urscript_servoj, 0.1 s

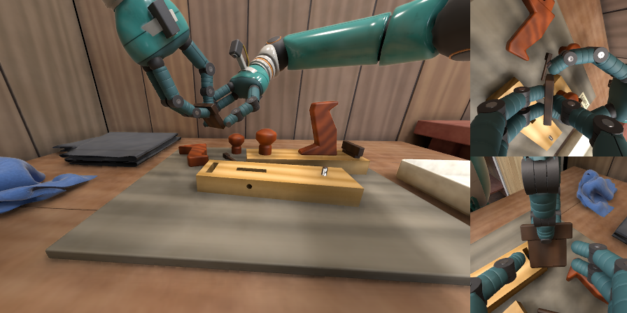R joints 100 43 -63 64 136 -90 2, 510 -5 119, -53 63 -57, 77 64 0, 53, tips 0 -36 145, 12 34 146, -12 34 146. L joints 106 64 -65 125 -105 64 40, 489 18 143, 37 -45 -81, 53 -62 58, 4, tips 0 11 145, 12 -11 146, -12 -10 146. Torso joints 390. Base. Head -5 20. Camera 189 -9 155, 94 -9 -34, -10 -100 0
servoj([1.7451, 0.7542, -1.0960, 1.1250, 2.3667, -1.5633, 0.0427]) # right
rq_move(147) # right
set_thumb([0.000, -0.036, 0.145]) # right
set_index([0.012, 0.034, 0.146]) # right
set_middle([-0.012, 0.034, 0.146]) # right
servoj([1.8491, 1.1099, -1.1404, 2.1796, -1.8287, 1.1217, 0.7037]) # left
rq_move(246) # left
set_thumb([0.000, 0.011, 0.145]) # left
set_index([0.012, -0.011, 0.146]) # left
set_middle([-0.012, -0.010, 0.146]) # left
set_torso([0.390])
set_base([0.000, 0.000, 0.0000])
set_head([-0.0952, 0.3466])

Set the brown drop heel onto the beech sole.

servoj([1.7622, 0.7612, -1.0845, 1.0793, 2.3728, -1.6089, 0.0239]) # right
rq_move(146) # right
set_index([0.012, 0.035, 0.146]) # right
servoj([1.8502, 1.1118, -1.1387, 2.1797, -1.8254, 1.1227, 0.7021]) # left
rq_move(255) # left
set_thumb([0.000, -0.004, 0.137]) # left
set_index([0.012, 0.002, 0.141]) # left
set_middle([-0.012, 0.002, 0.141]) # left
set_base([0.000, 0.000, -0.0001])
